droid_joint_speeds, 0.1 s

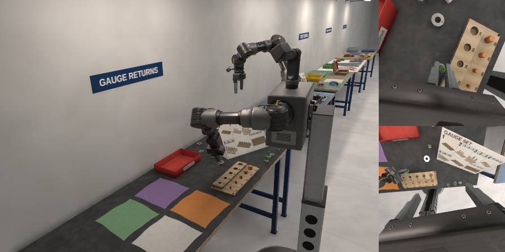R joints 152 37 -133 111 -75 43 152, 446 -329 542, 0 0 -100, 0 -100 0, 110. L joints 87 6 -124 92 -31 -4 87, 487 -35 136, 3 -42 -91, -100 -6 -1, 14. Torso joints 927. Base. Camera -165 1491 985, 46 -82 -34, -88 -47 -5

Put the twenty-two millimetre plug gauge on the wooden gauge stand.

[0.01, 0.00, 0.00, 0.00, -0.01, 0.01, 0.00, 0.00, -0.03, 0.29, -0.08, 0.71, 0.03, -0.60, 0.18, 0.92, -0.003, 0.000, 0.000, 0.00]
